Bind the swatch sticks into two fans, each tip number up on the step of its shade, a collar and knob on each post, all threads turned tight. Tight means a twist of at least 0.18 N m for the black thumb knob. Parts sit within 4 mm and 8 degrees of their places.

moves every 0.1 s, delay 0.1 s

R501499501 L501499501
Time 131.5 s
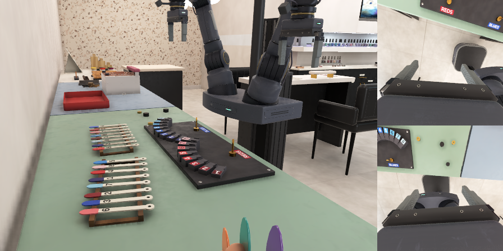C516 R488497593500600500448500586110e516441666 L582515472500600500448500586110e607442545

R501497501 L501496501
R501490501e500491500 L501490501e500491500
R500482501e500482500 L500481501e500482500
R500475501e500477500 L500474501e500477501
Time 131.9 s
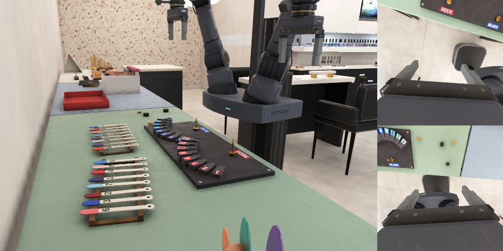C516 R488493593500600500448500586110e516438666 L582510472500600500448500586110e607438545

R501475502e500479500 L501475502e500479501
R501475502e500479500 L501476501e500479501
R501478502e500479500 L501478501e500479500
R500484501e500479500 L500483501e500479499
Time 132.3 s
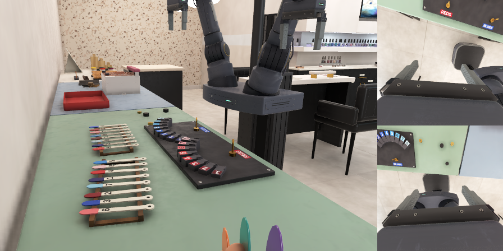C516 R488484593500600500448500586110e516431666 L582501472500600500448500586110e607431545

R500491501e500485500 L500491502e500485499
hold
R501500501
hold
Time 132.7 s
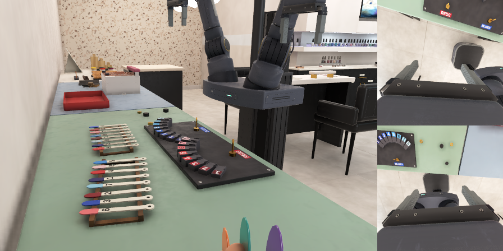C516 R488481593500600500448500586110e516425666 L582498472500600500448500586110e607425545

hold
hold
B501503499
B504510498
B508519496
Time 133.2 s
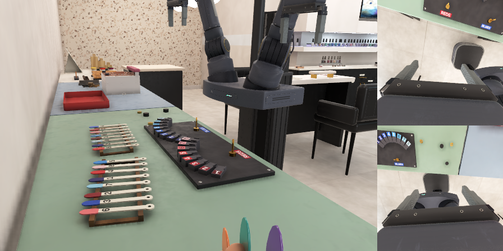C516 R488481593500600500448500586110e516425665 L582498472500600500448500586110e607425545

B511528493
B514537491
B517544490
B520550489
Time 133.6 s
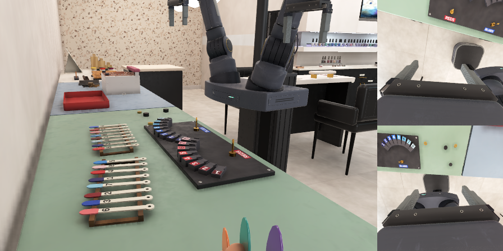C516 R490480581500600500450500587110e520425650 L581498458500600500450500587110e608425527

B522554487
B524560485
B525562485
B526566485
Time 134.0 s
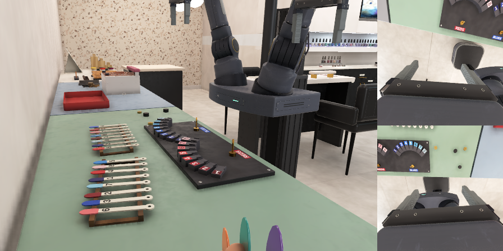C516 R492480559500600500454500589110e526425626 L579498433500600500454500589110e608425500

B527567485
B526566484
B525563485
B524560486
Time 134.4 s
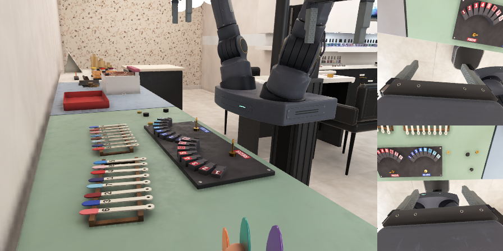C516 R494480535500600500457500590110e530425605 L576498406500600500457500590110e608425476

B524559486
B521553487
B519548488
B516541490
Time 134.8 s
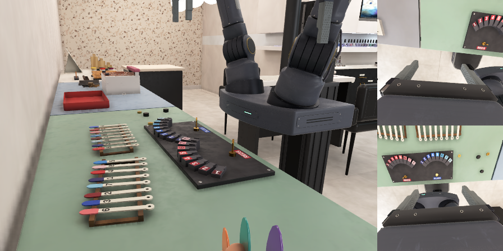C516 R495481512500600500461500592110e533425581 L571498380500600500461500592110e606425449

B513533493
B510524495
B506516496
B503508498
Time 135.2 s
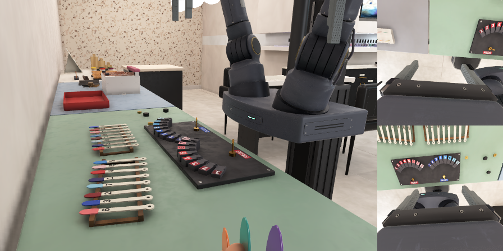C516 R495480499500600500463500593110e535425567 L568498364500600500463500593110e605425433

L501499501
hold
hold
hold
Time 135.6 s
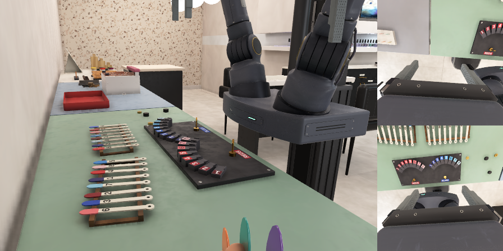C516 R495480498500600500464500593110e535425565 L567498363500600500464500593110e604425430

hold
hold
hold
R498504501500500500460 L496502503500500500460
R494510500500500500460 L491506504500500500460
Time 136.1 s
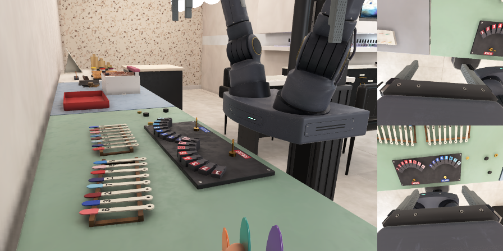C516 R495480497500600500464500593110e535425564 L567498363500600500464500593110e604425430

R487520500500500500460 L481513507500501500460
R482528499 L472519510500502500460
R476536499 L463524513500502500460
R474540498499500500460 L460526514500502500460
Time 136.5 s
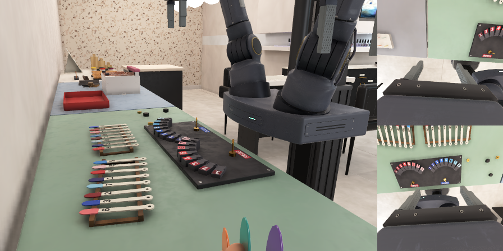C516 R490488497500600500463500593095e532425562 L560504365500600500465500594077e603426427

R472543498499500500460 L458528515500502500461
R472542498500501501460 L459528514
R473541497500501501473 L459527514499502501500
R474541497 L459527515
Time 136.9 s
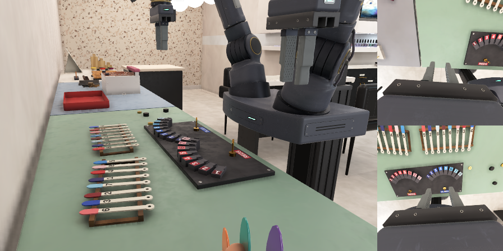C516 R476509495500600500464500593030e521429554 L540517371501600500467500594024e594430417

R473542498 L459527515500502501500
R472542498 L459528514
R472542498 L458528514500502500500
R473542498 L458528514500502500500
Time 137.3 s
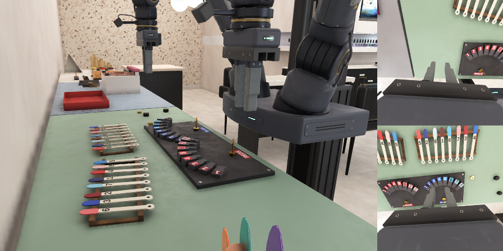C516 R466525494500600500464500593025e512433548 L524528376500600500470500595024e585434411

R473542497 L458528514500502501500
R473541497 L459527514500502501500
R472542498 L458528515
R473542498 L458528514499502500500
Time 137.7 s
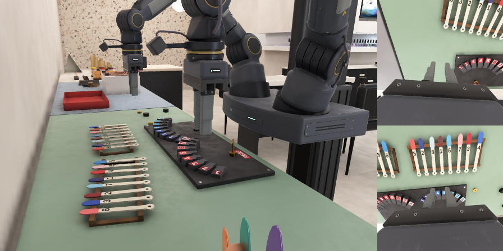C516 R452545492500600500464500593025e497446539 L503542383500600501473500596024e565444404

R477543498 L459528515
R482541498 L459527514500502501500
R488536499 L459527514500502501500
R494531500 L460528513500502501500
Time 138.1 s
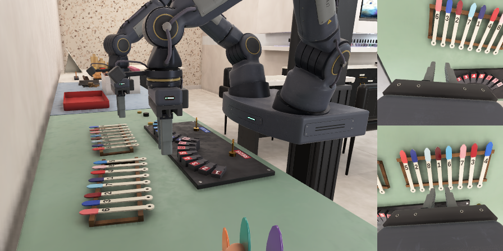C516 R443562491500600500464500593025e489456534 L487553388501600500475500597024e552453404

R498522501 L465528512
R501513501 L473527510500501500500
R502505500 L483524507
L491521504
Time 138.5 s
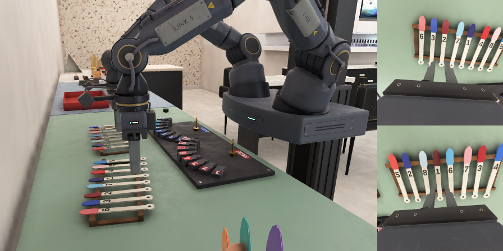C516 R442572491500600500464500593025e486462532 L471566394501600500477500597024e536468406

L496515501e494514497
L499509500
hold
hold
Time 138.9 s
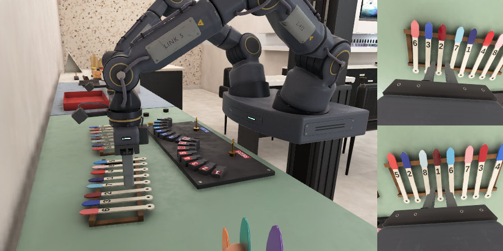C516 R442572491500600500464500593025e486462532 L469572394501600500477500597024e535471405

hold
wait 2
L502499501
R501498501 L502498501
hold
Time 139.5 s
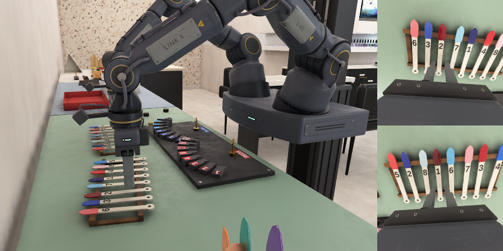C516 R442572491500600500464500593025e486462532 L470572394501600500477500597024e535471405

R501499501
hold
hold
R501502500500501500500
R501504499 L501499501
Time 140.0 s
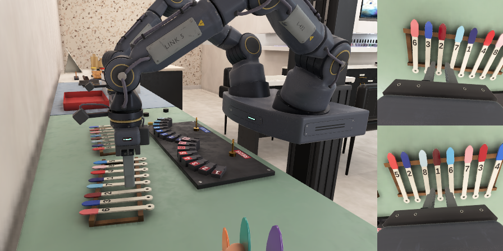C516 R442572491500600500464500593025e486462532 L470572394500600500477500597024e535471405

R501508499
R501511500
R501510501
R500506501
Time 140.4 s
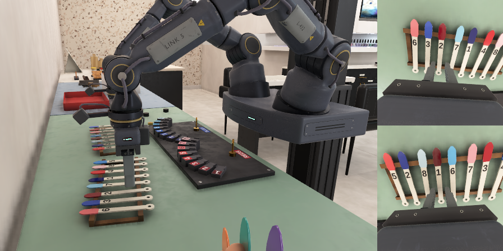C516 R442576491500600500465500594025e485464531 L470572394500600500477500597024e535471405

R500502500
hold
hold
R501499501500500500476
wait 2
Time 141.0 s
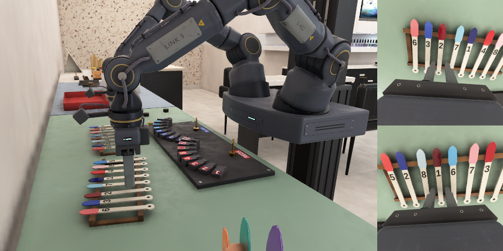C516 R442577491500600500465500594025e484465530 L470572394500600500477500597024e535471405

hold
hold
hold
hold
R501492501
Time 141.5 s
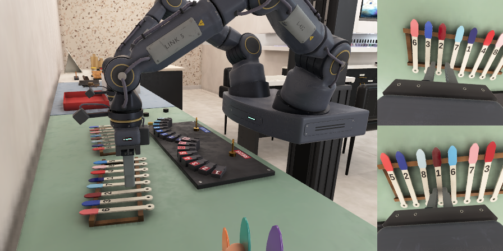C516 R442577491500600500465500594012e484465530 L470572394500600500477500597024e535471405

R502482500
R507471497499499500500
R514466493500496500500
R525469487500493501500
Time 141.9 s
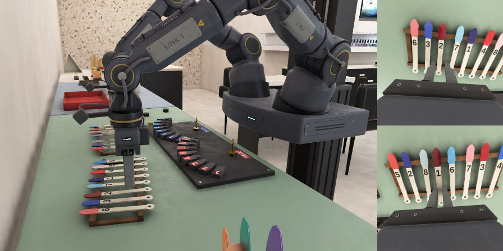C516 R443571490500600500465500594012e486461532 L470572394501600500477500597024e535471405

R536478481499491502500e516479498
R545488476499489502500e516483494
R548496474499487501500
R550499472499486501500
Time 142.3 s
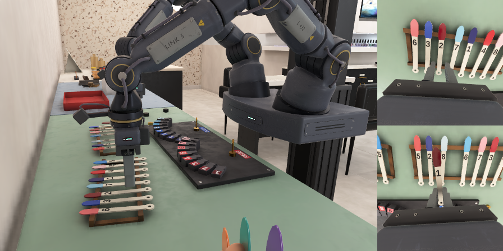C516 R456561483498600499453500589012e494451531 L470572394501600500477500597024e535471405

R550500474499487502500
R549499474499487502500
R551499473498487501500
R551499473498487501500
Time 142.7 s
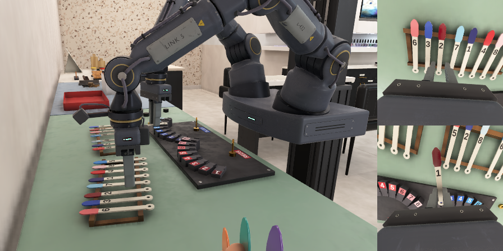C516 R477561471496600497437500577012e501447523 L470572394501600500477500597024e535471405

R551500473498487501500
R550499473498487501500
R550499473498487501500
R549499474498487501500
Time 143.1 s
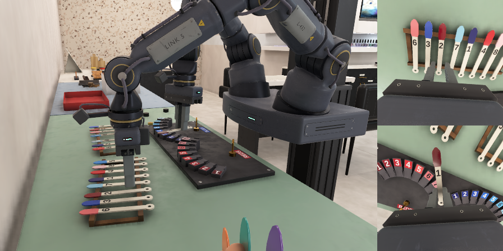C516 R499561459495600493423500564012e510444514 L470572394501600500477500597024e535471405

R550499473498487501500
R548500475498487501500
R543500477498488501500
R535502482499491501500
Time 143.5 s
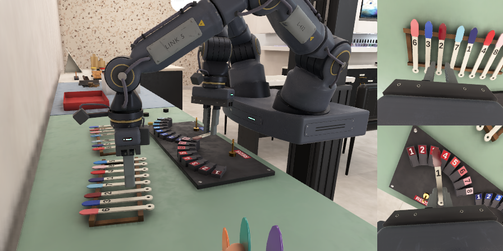C516 R519561447495599490412500548012e519444505 L470572394500600500477500597024e535471405

R523504488499494500500
R513504494
R505502499
R501501501
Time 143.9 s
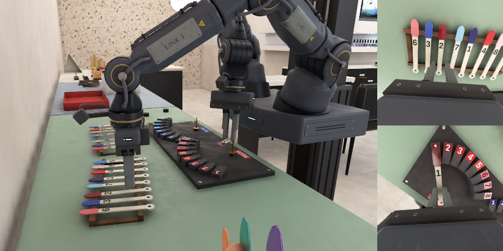C516 R530563441495599488408500539012e524446499 L470572394500600500477500597024e535471405

hold
hold
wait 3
R501499502
hold
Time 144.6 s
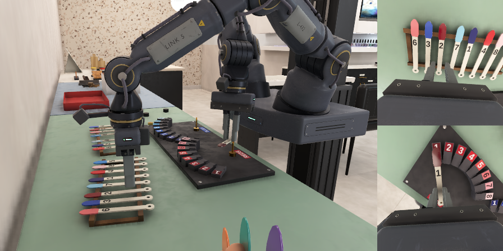C516 R530563441495599488408501539012e524446499 L470572394500600500477500597024e535471405

hold
hold
L501502501
R501501502 L501504501499500501500
R501502502 L501508500
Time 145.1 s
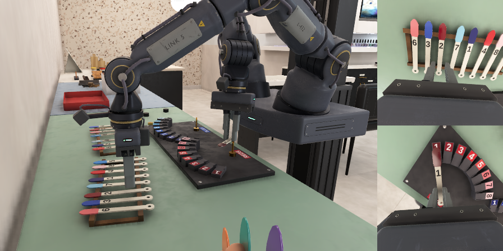C516 R530563441495599488408501539012e524446499 L470573394500600500477500597024e535471405

R501502502500499501500 L500511500
R500503501 L501511500
R500503501 L501507501500500500476
R500503501
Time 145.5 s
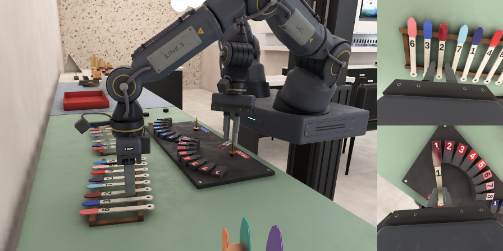C516 R530565442495599488408500538012e525446498 L470577394500600500477500597024e534473404

R501503502
hold
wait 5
L500499501
hold
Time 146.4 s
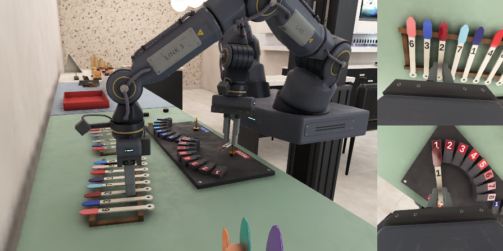C516 R530566442495599488408500538012e525447497 L470578394500600500477500597012e534474404

L500499502
hold
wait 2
R500501502
R500503502
